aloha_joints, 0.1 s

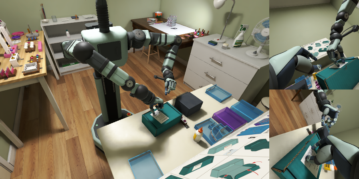R joints 112 -6 40 75 -2 -27 -88, 506 133 76, 19 6 -98, -23 97 2, 15, tips 12 20 105, 13 58 105, 6 36 62, -8 34 56. L joints 57 83 65 123 -57 -7 -101, 443 241 124, 66 -60 -45, -57 0 -82, 9, tips 13 -24 105, 13 -55 105, 6 -36 63, -8 -34 55. Torso joints 741. Base. Camera 946 -196 670, -71 31 -63, 41 91 0
[1.001, 1.448, 1.128, 2.151, -0.986, -0.116, -1.755, 0.11, 0.013, -0.024, 0.105, 0.013, -0.055, 0.105, 0.006, -0.036, 0.063, -0.008, -0.034, 0.055, 1.955, -0.108, 0.706, 1.304, -0.041, -0.476, -1.531, 0.18, 0.012, 0.020, 0.105, 0.013, 0.058, 0.105, 0.006, 0.036, 0.062, -0.008, 0.034, 0.056, 0.741, 0.000, 0.000, 0.000]

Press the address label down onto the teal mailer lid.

[1.001, 1.451, 1.128, 2.156, -0.986, -0.116, -1.759, 0.12, 0.013, -0.023, 0.105, 0.013, -0.055, 0.106, 0.006, -0.036, 0.062, -0.008, -0.034, 0.055, 1.919, -0.083, 0.737, 1.299, -0.096, -0.468, -1.543, 0.16, 0.013, 0.022, 0.104, 0.013, 0.058, 0.105, 0.005, 0.036, 0.062, -0.008, 0.034, 0.055, 0.741, 0.000, 0.000, 0.000]
